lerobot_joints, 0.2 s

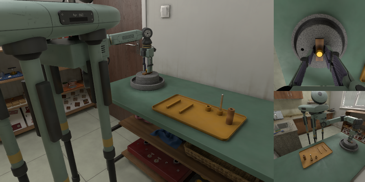R joints -47 104 80 98 75 97 -34, 731 -31 119, 0 0 -100, -31 -95 0, 36. Torso joints 601. Base. Camera -388 -573 474, 80 45 -39, 48 -88 -4
{"j1.pos": -47.1, "j2.pos": 103.6, "j3.pos": 80.4, "j4.pos": 97.7, "j5.pos": 75.1, "j6.pos": 97.4, "j7.pos": -34.4, "grip.pos": 30, "t1.pos": 601.0, "forward.pos": 0.0, "left.pos": 0.0, "turn_left.pos": 0.0}

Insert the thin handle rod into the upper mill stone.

{"j1.pos": -46.3, "j2.pos": 105.5, "j3.pos": 78.7, "j4.pos": 96.7, "j5.pos": 73.0, "j6.pos": 99.0, "j7.pos": -35.0, "grip.pos": 30, "t1.pos": 601.1, "forward.pos": 0.1, "left.pos": -0.1, "turn_left.pos": 0.0}
